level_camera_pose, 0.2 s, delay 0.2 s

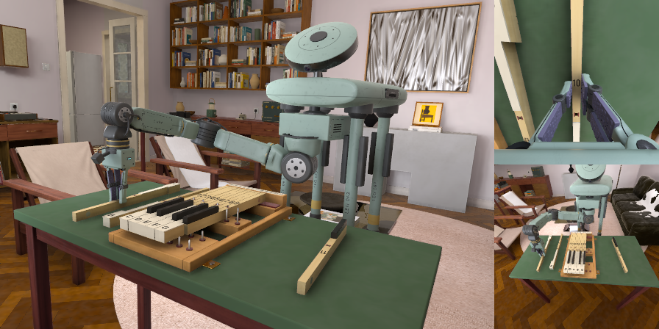R -370 303 1027, 0 100 0, -87 0 50, 14. Base. Camera 1229, 1 18 98, 100 -4 0
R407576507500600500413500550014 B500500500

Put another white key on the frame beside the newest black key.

R408569507500600500413500550000
